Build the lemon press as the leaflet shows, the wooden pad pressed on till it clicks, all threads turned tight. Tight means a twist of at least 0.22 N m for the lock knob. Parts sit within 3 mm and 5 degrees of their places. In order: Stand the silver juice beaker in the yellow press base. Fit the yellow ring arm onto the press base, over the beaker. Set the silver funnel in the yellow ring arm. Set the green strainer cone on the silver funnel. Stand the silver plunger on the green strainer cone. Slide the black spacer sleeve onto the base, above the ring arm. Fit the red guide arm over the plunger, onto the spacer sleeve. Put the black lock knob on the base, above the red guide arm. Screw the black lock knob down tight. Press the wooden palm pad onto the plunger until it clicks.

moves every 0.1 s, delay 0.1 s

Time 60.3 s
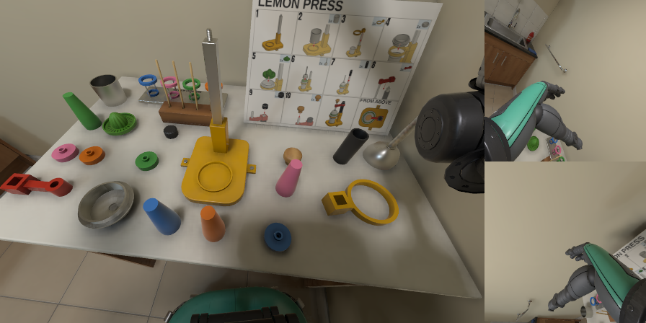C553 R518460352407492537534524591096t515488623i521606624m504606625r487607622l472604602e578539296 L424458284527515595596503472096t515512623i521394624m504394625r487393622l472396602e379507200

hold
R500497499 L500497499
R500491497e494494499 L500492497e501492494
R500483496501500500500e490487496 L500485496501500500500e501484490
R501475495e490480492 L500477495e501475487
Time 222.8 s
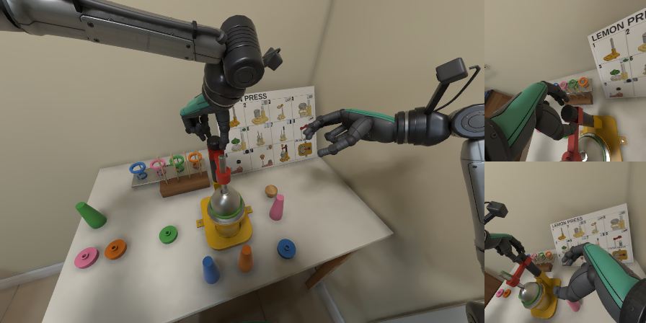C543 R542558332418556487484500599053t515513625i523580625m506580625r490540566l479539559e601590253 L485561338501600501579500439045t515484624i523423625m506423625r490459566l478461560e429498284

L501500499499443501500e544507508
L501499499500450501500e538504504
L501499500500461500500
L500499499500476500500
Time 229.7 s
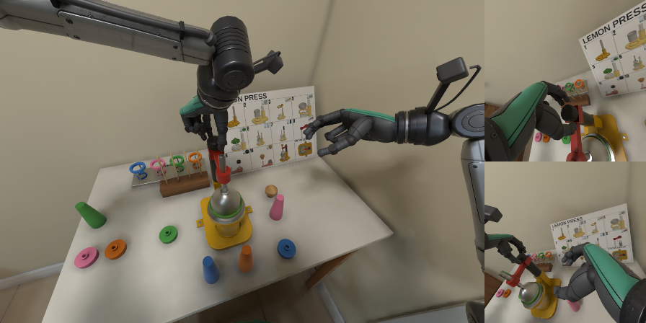C543 R542558332418556487484500599053t515513625i523580625m506580625r490540566l479539559e601590253 L485562337501600501570500429045t515483624i524423625m506423625r490460566l479461559e424496281

L501499499500450501500e541508513
L501500499500461501500
L500500499500476501500
hold
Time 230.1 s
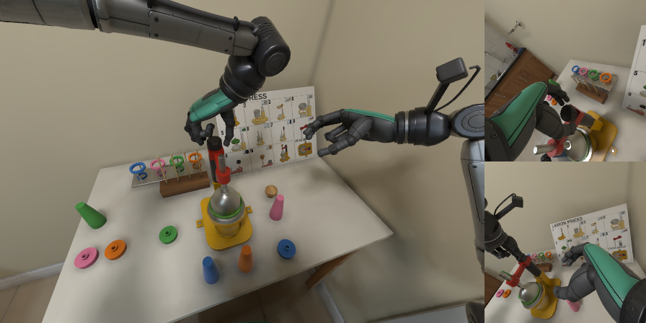C543 R542558332418556487484500599053t515513625i523580625m506580625r490540566l479539559e601590253 L485562337500600501599500485045t515483624i524423625m506423625r490460566l479461559e440499286

L499499499499498500500
L500500499
Li500501500m500501500
Lt500495500i500505500m500505500
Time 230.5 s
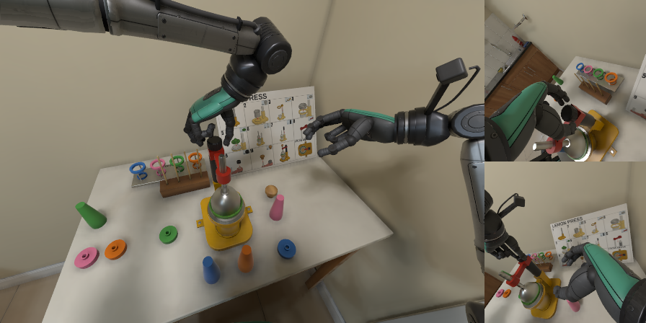C543 R542558332418556487484500599053t515513625i523580625m506580625r490540566l479539559e601590253 L485562337500600500599500489045t515483624i524423625m506423625r490460566l479461559e442500287

L500500500
L500501500i500505500m500505500
Lt500496500i500505500m500505500
L500500500t499496500i500505500m500505500
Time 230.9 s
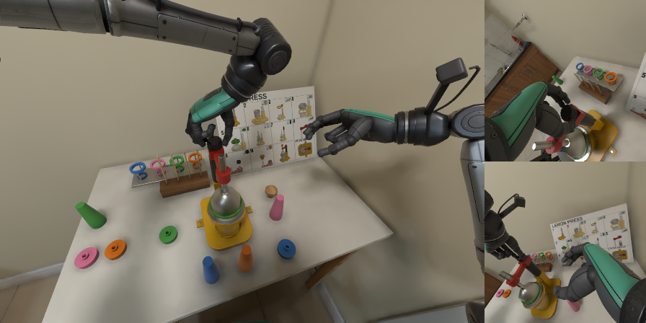C543 R542558332418556487484500599053t515513625i523580625m506580625r490540566l479539559e601590253 L485562337500600500599500489035t516479624i524429625m506429625r490460566l479461559e442500287

Lt499501500i500505500m500505500
L500499500500505500500i500505500m500505500
L500499500500514500500t500498500i500501500m500501500
L500499500500526499500t501489498i499504499m500504498r500500499l500499499
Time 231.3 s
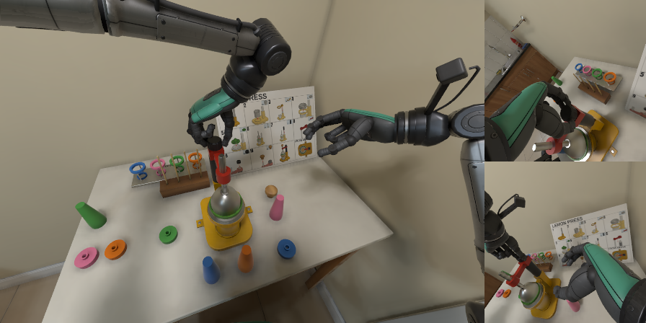C543 R542558332418556487484500599053t515513625i523580625m506580625r490540566l479539559e601590253 L485562337500600500599500484032t515480625i524433626m506433626r490460566l479461559e441500287

L500499499500536499500t501481496i498508498m500508497r500500497l500500498e474489490
L499499499500543500500t501477494i498511497m499510496l501500497
L499499499500545500500t499479494i499512496r500500497l501500497
L500499499500540499500t496478494i499513496m500510496r500500497
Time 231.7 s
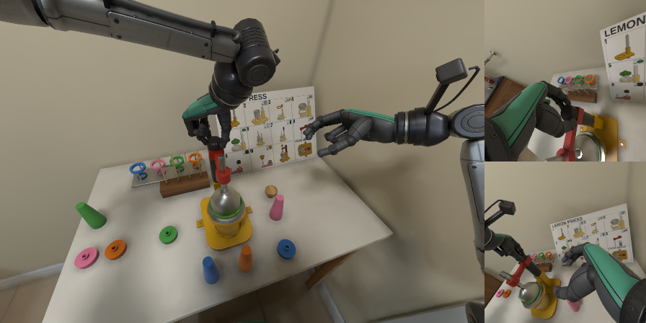C543 R542558332418556487484500599053t515513625i523580625m506580625r490540566l479539559e601590253 L485562337500600500578500438027t519476624i523433626m506435625r490460564l479461557e432497284

L500499500500531499500t494479494l500500498e472500490
L500499500500520500500r500500497l500500498
L500499499
Lt493479494m500509497r499500497l500499498
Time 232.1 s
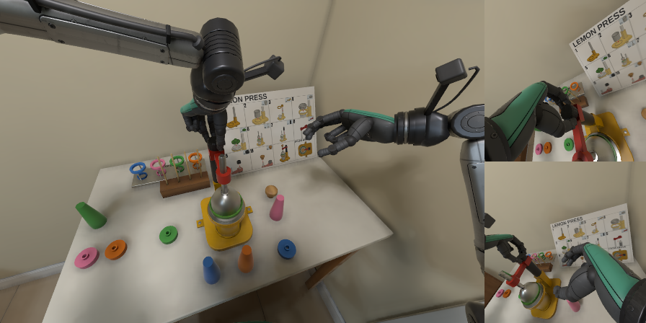C543 R542558332418556487484500599053t515513625i523580625m506580625r490540566l479539559e601590253 L485562337500600500549500413027t520476624i524433625m506435625r491460560l479461554e421497280

hold
Lt492479494r500499498l500499498
L500500499500513500500t494470489i497517494m500514494
L499500499500531499500t494467488i497518494m500515494r500499499l500499499
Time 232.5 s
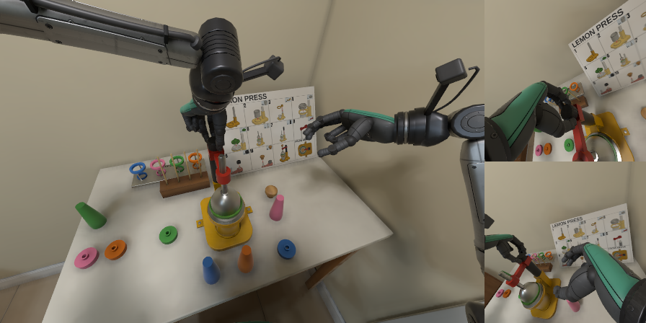C543 R542558332418556487484500599053t515513625i523580625m506580625r490540566l479539559e601590253 L485562337500600500548500412027t519476624i524433625m506434625r490459558l479460552e420497280

L499500499500533499500r499499499l500499499
L499500499500519500500m500515493
Lt494467488r500499499e496498496
Lr500499499
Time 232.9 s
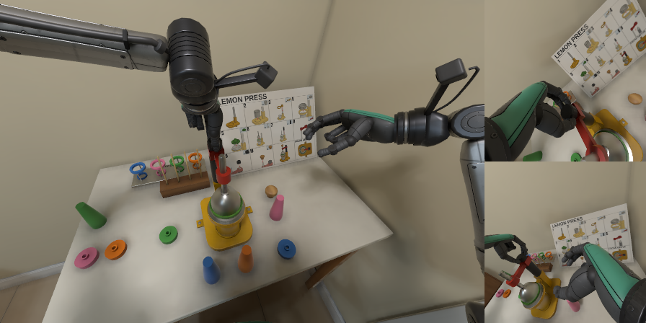C543 R542558332418556487484500599053t515513625i523580625m506580625r490540566l479539559e602590253 L485562337500600500516501401026t518476624i524433625m506434625r490458557l478459551e412500277

Lt493467488
hold
L498500499499512499500
L498500499499531499500
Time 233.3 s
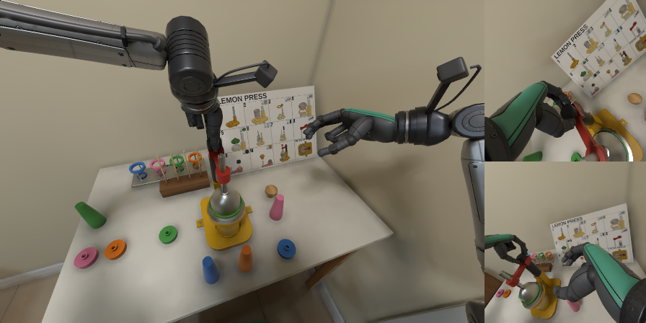C543 R542558332418556487484500599053t515513625i523580625m506580625r490540566l479539559e601590253 L485562337500600500515500401026t517475624i524433625m505434625r490458556l478459551e412499276

L498500499500533500500
L498500499500519500500
L498500499500506500500t493468488r500499499
hold
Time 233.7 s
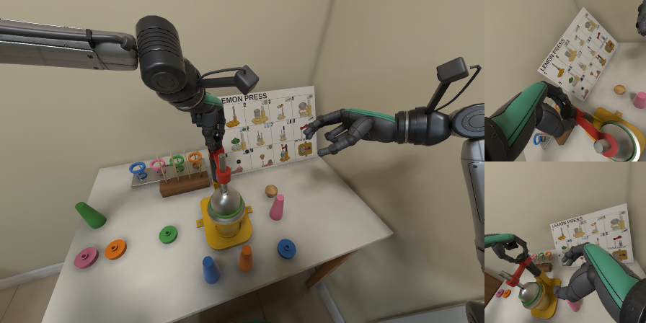C543 R542558332418556487484500599053t515513625i523580625m506580625r490540566l479539559e601590253 L485562337500600500482500402026t517475624i524433625m505434625r490458556l478459551e404504274

hold
L498500499499513500500
L498501499499531500500e485514495
L497501500499533499500
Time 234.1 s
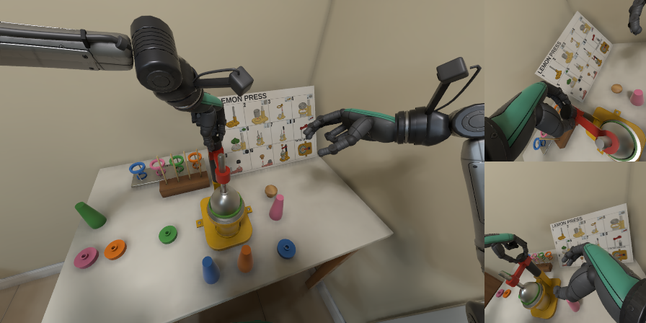C543 R542558332418556487484500599053t515513625i523580625m506580625r490540566l479539559e601590253 L485562337500600500471500404026t516475624i524433625m505433625r490457556l478459551e402505273

L497500500500519499500
Lt493469488
hold
hold
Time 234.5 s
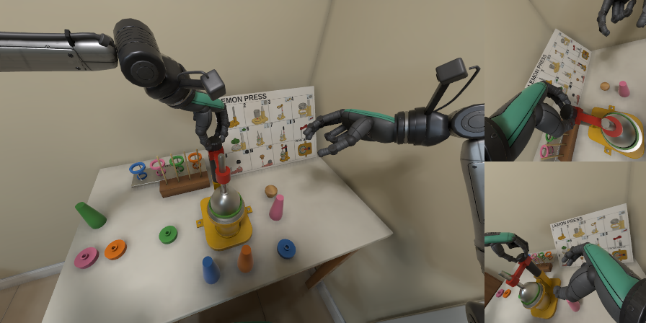C543 R542558332418556487484500599053t515513625i523580625m506580625r490540566l479539559e601590253 L485562338500600500449501414026t516475624i524433625m505434625r490457556l478459551e398509272

L498501499499513500500
L498501499499532500500
L498501500499533500500
L497501500500519500500
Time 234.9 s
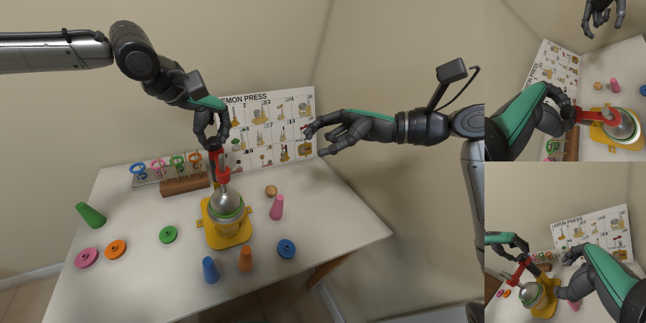C543 R542558332418556487484500599053t515513625i523580625m506580625r490540566l479539559e601590253 L485562337500600500429500430026t515475624i524433625m505433625r490457556l478459551e397512272

hold
hold
L498501500499503500500
L498501500499513500500t492469488i498519494m501516494e500505502
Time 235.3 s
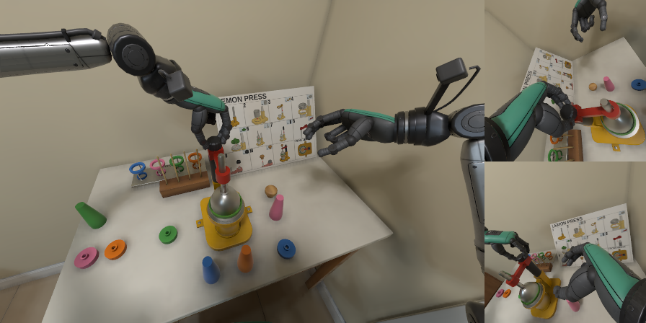C543 R542558332418556487484500599053t515513625i523580625m506580625r490540566l479539559e601590253 L485562338500600501423501436026t515475624i524433626m505434625r490457556l478459551e396515273

L498501500499522500500
L498501499499518500500
L499501499499509500500
hold
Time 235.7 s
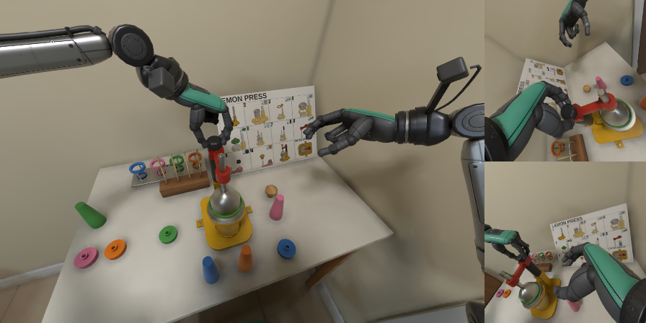C543 R542558332418556487484500599053t515513625i523580625m506580625r490540566l479539559e601590253 L485562338501600500412501453026t515475624i525433626m506433625r490457556l478459551e397517274

hold
L498501499499513500500
L499501499499523500500
L499501499499519500500
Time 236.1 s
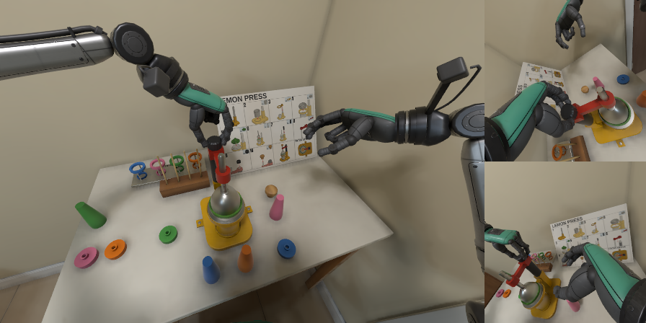C543 R542558332418556487484500599053t515513625i523580625m506580625r490540566l479539559e601590253 L485562338501600500407501462026t515475624i525433626m506433625r490457556l478459551e397518275

hold
L499501498500503501500
hold
hold
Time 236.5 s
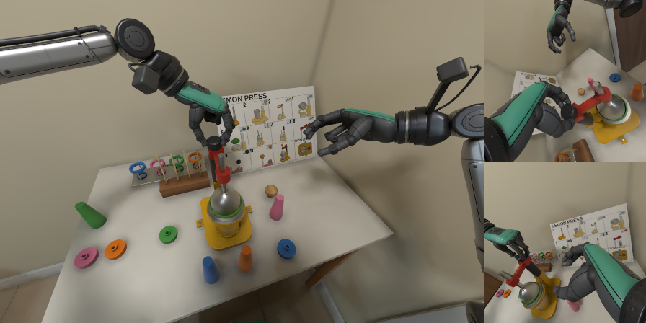C543 R542558332418556487484500599053t515513625i523580625m506580625r490540566l479539559e601590253 L485562338500600501404501472026t515475624i525433626m506433625r490457556l478459551e398521277

L499501498499502500500
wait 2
Lt495484495i498510497m500508497
L499500499499502501500t500501500i500501500m500501500
Li500499500m500499500
Lt499502500i500499500m500498500
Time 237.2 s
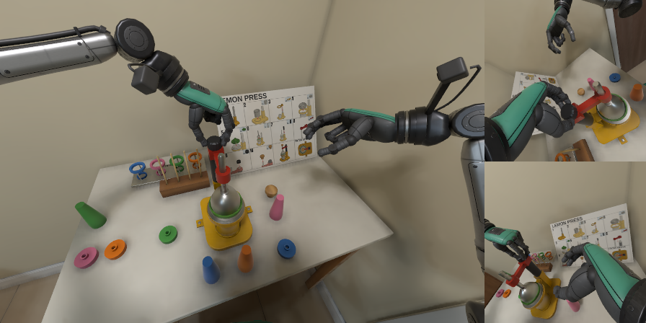C543 R542558332418556487484500599053t515513625i523580625m506580625r490540566l479539559e601590253 L485561338501600501404501473028t515475624i525431626m506433625r490457556l478459551e399521277

Lt499501500i500499500m500498500
L499500498t499502500i500498500m500497500
Lt500507500i500492499m501492500r500502504l500500502
Lt500508500i499489499m501488499l500501503
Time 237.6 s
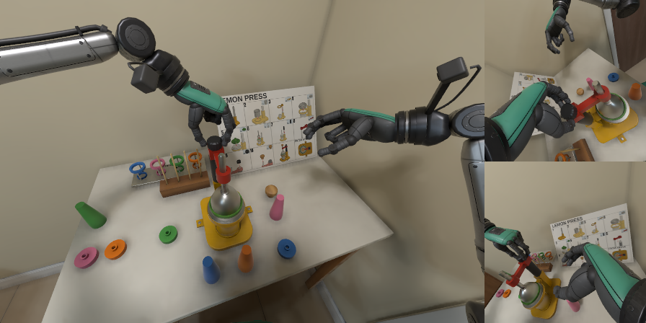C543 R542558332418556487484500599053t515513625i523580625m506580625r490540566l479539559e601590253 L485562338500600500403500474033t515478624i525429626m506430626r490457556l478459551e399521277

Li499493499r500502507l501502506
Li499498500m500497500r500501505
Lr500500504l500500503
Lr500500502l500500502
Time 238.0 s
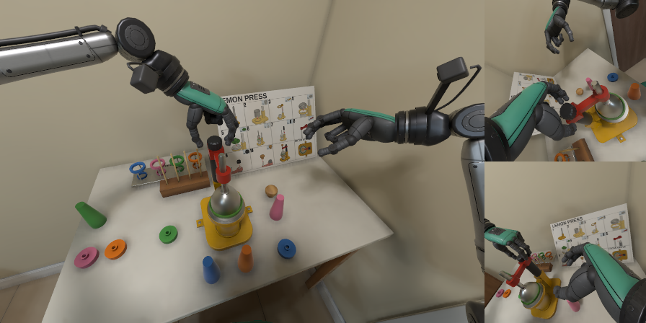C543 R542558332418556487484500599053t515513625i523580625m506580625r490540566l479539559e601590253 L484562337500600500403500474050t515485624i524420625m507419625r490460562l479461556e399521277

Li500501500m500501500r500500502l500500502
Lr500500502l501501502
Rt500497500i500503500m500503500 L500499500
R502500504501499497500t500496500i500505500m500505500 L500494500r500500501
R504503510501499494500t500496500 L500487500
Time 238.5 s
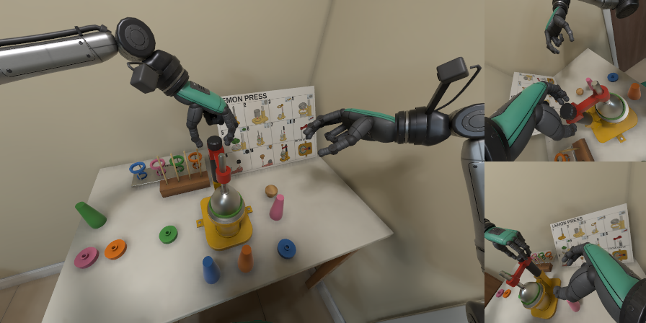C543 R542558332418556487484500599055t515512625i523582625m506582625r490540566l479539559e601590253 L484561338500600500403500474049t515486624i524421625m506421625r490459566l479461559e399521277

R503511517502498490500 L500476500e502487499
R500521522503496486500 L499469500500499500500
R493533524505496483500 L496466498498497498500
R487542522505496482500 L492470496496494496500
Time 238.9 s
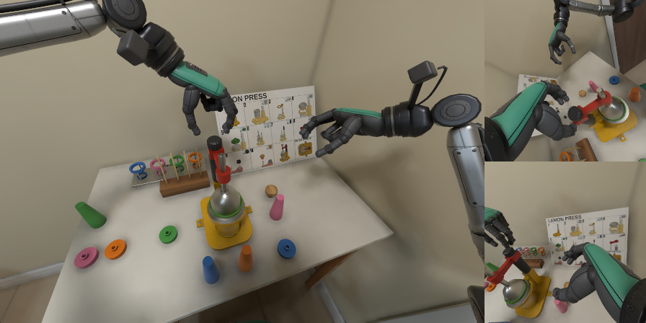C543 R543564339429569486480499598062t515509625i523585625m506585625r490540566l479539559e603586258 L484551337500600500404500473049t515486624i524421625m506421625r490460566l479461559e400517277

R483548517505496481500 L485478494495490493500
R483549514505496481500 L479486491493488491500
R482551511505496482500 L475494488492486490500
R482551509505496482500 L474499487492486490500e475508474
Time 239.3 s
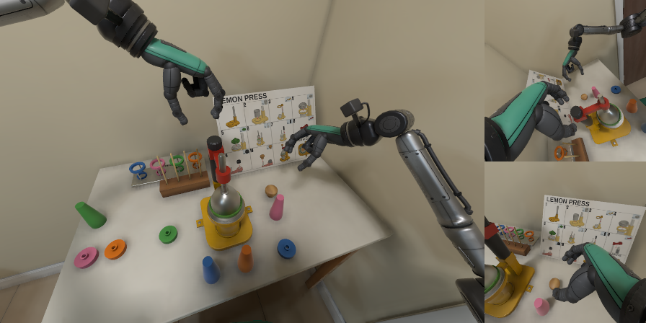C543 R537584347450586487474499596062t515509625i523585625m506585625r490540566l479539559e602584262 L478543334511599493409507460049t515486624i524421625m506421625r490460566l479461559e395517272

R483551507504496483500 L474504488492486490500
R485547505504497484500 L474506488492486491500
R489537503504497487500 L474510487492486491500
R493524502503498491500 L475511487492486490500
